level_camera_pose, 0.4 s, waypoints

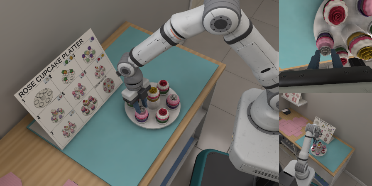R -3 987 668, 20 97 -17, 68 -1 73, 29. Camera 1096, -1 80 60, 100 1 0
R499747417520597483568499573029

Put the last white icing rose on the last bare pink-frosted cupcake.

R499750417520597483568499573025
